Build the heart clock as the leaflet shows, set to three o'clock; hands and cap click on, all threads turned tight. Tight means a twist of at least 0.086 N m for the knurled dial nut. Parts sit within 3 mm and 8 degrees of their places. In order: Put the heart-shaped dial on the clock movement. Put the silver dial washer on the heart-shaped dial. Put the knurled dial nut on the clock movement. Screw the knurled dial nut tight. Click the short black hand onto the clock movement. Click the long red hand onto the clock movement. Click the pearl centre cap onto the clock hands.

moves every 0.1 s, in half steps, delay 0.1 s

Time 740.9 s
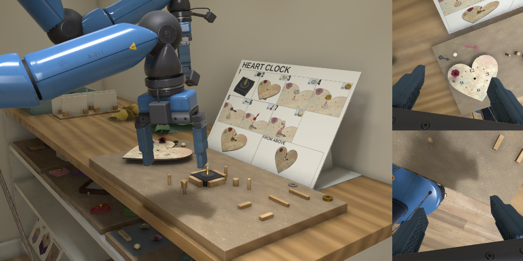C515 R484564436509600504594493466094e407520401 L487535554508600498507497400094e414504524

hold
B500501504
B500502515
B500504530
B501506543
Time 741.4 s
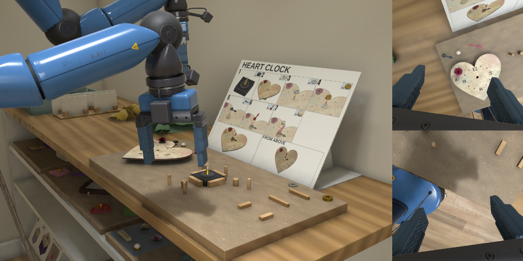C515 R484564438509600505595493468094e408520402 L485535557508600498509498400094e412504525

B501507554
B500508563
B500509568
B501510570
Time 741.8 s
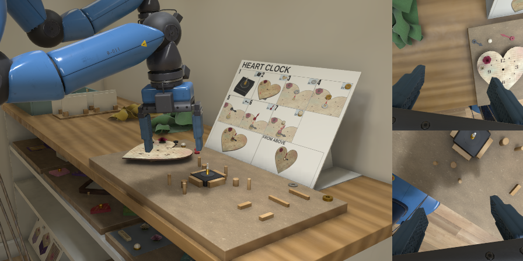C515 R483564460508600506598493484094e413520412 L464535577508600499525497403094e398504533

B501509569
B500509565
B500508557
B500506545
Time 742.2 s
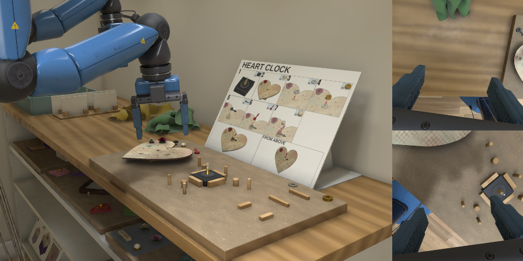C515 R474564489506600507600493507094e417520425 L429535599508600501547497412094e377504541

B500504533
L502498496 B501502519
hold
hold
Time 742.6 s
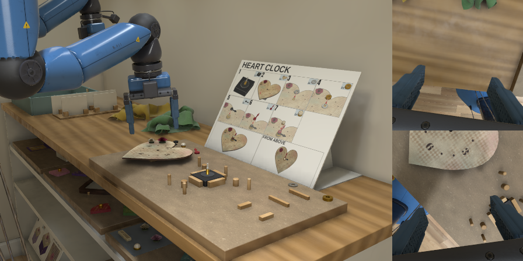C515 R469563499506600508599493516094e418520432 L414535605508600502554497416094e366504543

hold
hold
hold
hold
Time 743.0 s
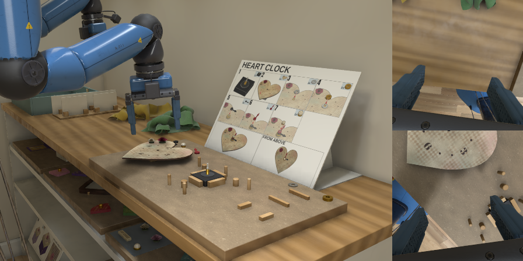C515 R470564499506600508599493515094e419520432 L415535604508600502554497416094e366504543

R499490503500498500460
R499480510499490498460
R499474533498472492460
R497472558494452485500
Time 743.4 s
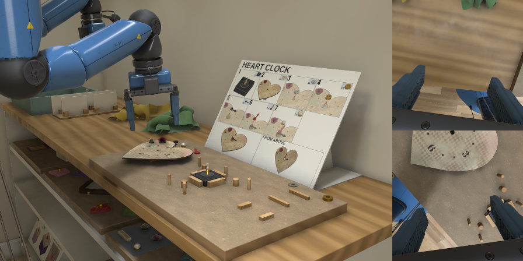C515 R469561501507599508597492522094e419520433 L415535604508600502554497416094e366504543

R493482583489432481500
R494492604485416479500
R493498613481408476500
R490498613479408475467
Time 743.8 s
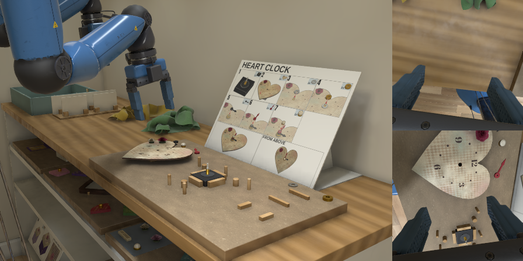C515 R468558521518598505568484571077e425519444 L415535604508600502554497416094e366504543

R490498606476412479500
R494498596475420482500
R495498577479436484500
R495498554484454489500
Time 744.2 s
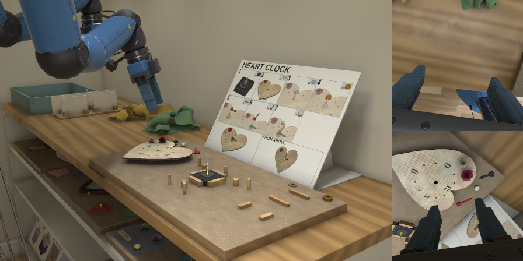C515 R466558544531595503510494599052e429515463 L415535604508600502554497416094e366504543

R497500530492474495500
R500500512497490499500
hold
R500498500
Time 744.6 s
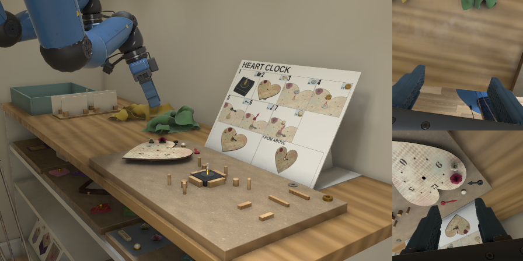C515 R466558549535594502492501600052e429513470 L415535604508600502554497416094e366504543

hold
hold
R500502500
R500510500e499510498 L500510500e500510500
R500524500e499526498 L500526500e500526500
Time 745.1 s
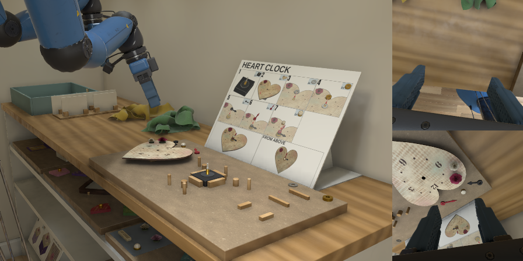C515 R466558550534594502492500600052e429513470 L415535604508600502554497416094e366504543

R500540500e499538498 L499540498e499538498
R500548500e499542498 L500548500e499542498
R500548500e499542498 L500548500e499542498
R500542500e499542498 L500542500e499542498
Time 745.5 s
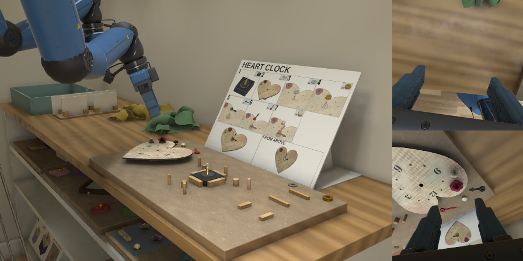C515 R466566549534594503492500600052e429520470 L415543604508600502554497416094e366511542

R499534498e500542500 L500534500e501540502
R499522498e500536500 L500520500e502534503
hold
hold
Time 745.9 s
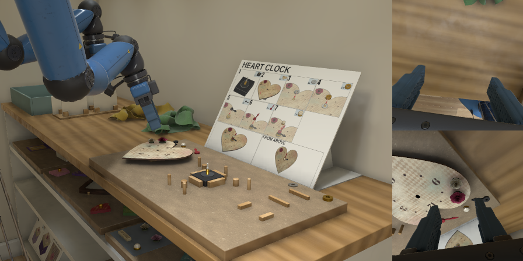C515 R466574549534594502492500600052e429529470 L415551604508600502554497416094e366520543

R500498500
L499502498
hold
R504506500
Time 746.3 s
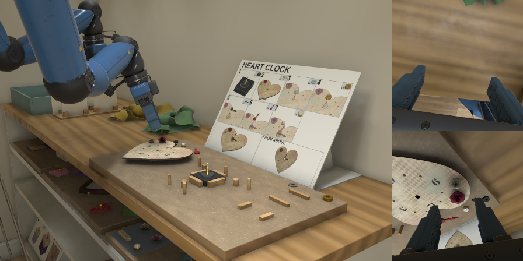C515 R466574549534594502492500600052e429529470 L415551604508600502554497416094e366520543

R512520500501500497500
R517530501
R519536500500502500500
R517532501
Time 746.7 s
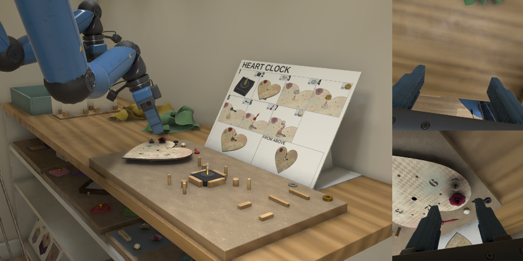C515 R467577550536593503492500600052e429529470 L415551604508600502554497416094e366520543

R512526500
R506518499
R503510498
R502504499
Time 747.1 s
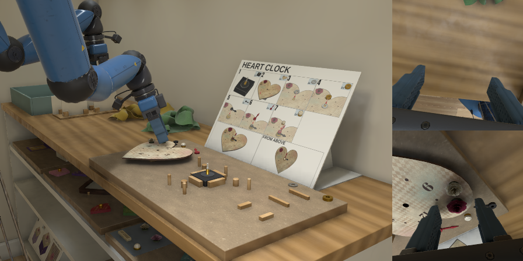C515 R471584550535594502493500600052e430529471 L415551604508600502554497416094e366520543

R500502500
hold
hold
R500500500500500500471
hold
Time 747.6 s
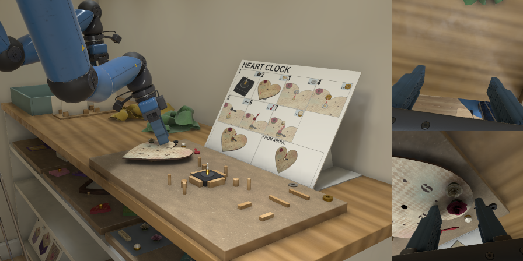C515 R471584550535594502493500600052e430529471 L415551604508600502554497416094e366520543

hold
hold
hold
hold
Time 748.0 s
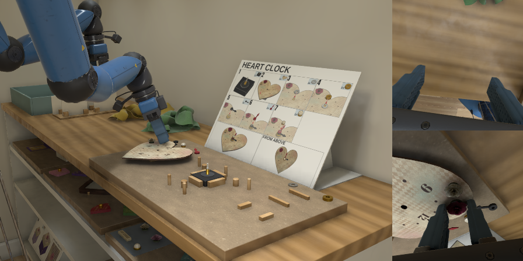C515 R471585550535594502493500600029e430529471 L415551604508600502554497416094e366520543

hold
R499498498500500500493
R499498498500500500504
hold
R500500500
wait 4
R501488497500500500492
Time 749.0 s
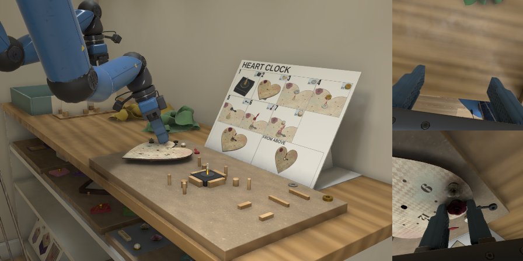C515 R471585550535594502493500600029e430529471 L415551604508600502554497416094e366520543

R505476492
R515464477
R528456460
R540462442
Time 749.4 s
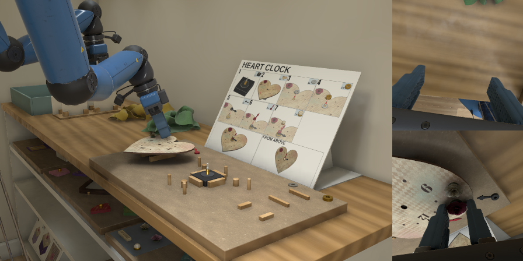C515 R473578546535594503493500600029e431529469 L415551604508600502554497416094e366520543

R549476429
R552488423499500498500
R554496422
R554500422
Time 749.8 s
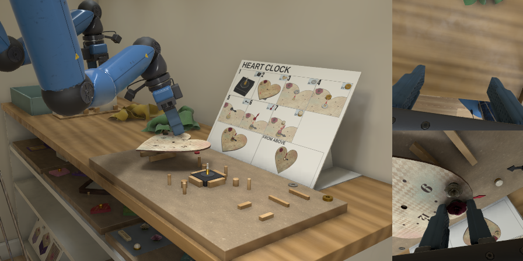C515 R484574531535594503493499600029e431533459 L415551604508600502554497416094e366520543

R553500425
R553500425
R551500426
R545500434
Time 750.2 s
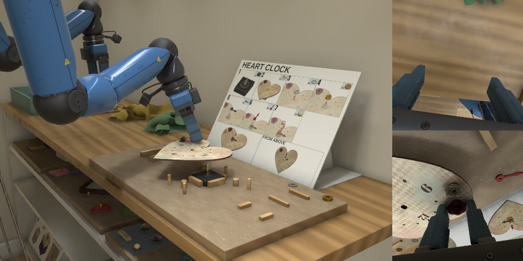C515 R496574514535594503493500600029e430535449 L415551604508600502554497416094e366520543

R537502445
R525506464
R513508478
R506506490
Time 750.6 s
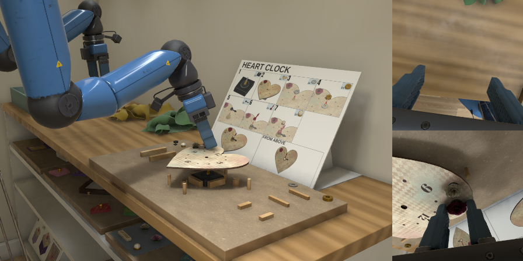C515 R503575504535593503493500600029e429535444 L415551604508600502554497416094e366520543

R501504497
hold
hold
R500498500
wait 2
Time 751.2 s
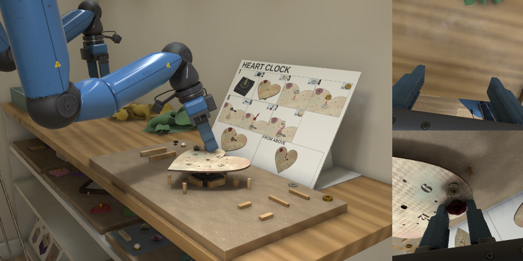C515 R504576503536593503493500600029e429536444 L415551604508600502554497416094e366520543

hold
R500504500
R499508498
R499512498
R500514500
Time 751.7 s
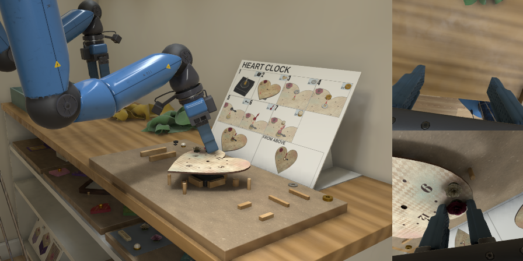C515 R504577502536593503493500600029e429536444 L415551604508600502554497416094e366520543

R500510500500498500500
R498504501
R497502499
R499500498
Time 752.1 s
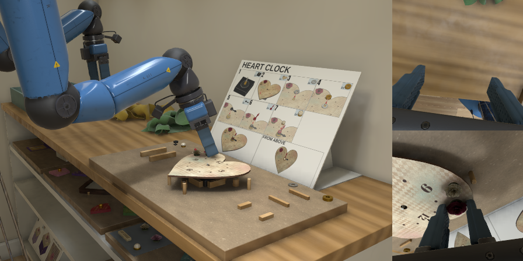C515 R504579503536593503492500600029e429536443 L415551604508600502554497416094e366520543

hold
hold
R500502500500502500500
R500504500
R498508501
